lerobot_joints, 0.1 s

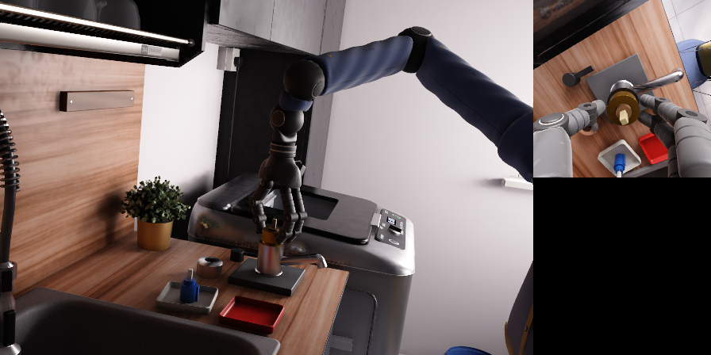R joints 127 43 -123 117 -72 20 10, 680 -256 122, 0 1 -100, -87 50 0, 55, tips 0 -39 176, 15 38 178, -15 38 178. Torso joints 637. Camera 400 975 490, 24 -95 -19, -96 -26 11
{"j1.pos": 127.1, "j2.pos": 43.0, "j3.pos": -123.3, "j4.pos": 117.4, "j5.pos": -71.7, "j6.pos": 20.0, "j7.pos": 9.6, "grip.pos": 36, "thumb_x.pos": 0.0, "thumb_y.pos": -39.3, "thumb_z.pos": 176.1, "index_x.pos": 15.2, "index_y.pos": 38.4, "index_z.pos": 178.3, "middle_x.pos": -15.2, "middle_y.pos": 37.8, "middle_z.pos": 178.2, "t1.pos": 637.2}

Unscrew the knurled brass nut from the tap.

{"j1.pos": 126.1, "j2.pos": 43.8, "j3.pos": -121.8, "j4.pos": 117.3, "j5.pos": -72.8, "j6.pos": 19.8, "j7.pos": 33.2, "grip.pos": 37, "thumb_x.pos": 0.0, "thumb_y.pos": -39.5, "thumb_z.pos": 176.1, "index_x.pos": 15.2, "index_y.pos": 38.9, "index_z.pos": 178.3, "middle_x.pos": -15.2, "middle_y.pos": 38.0, "middle_z.pos": 178.2, "t1.pos": 636.6}
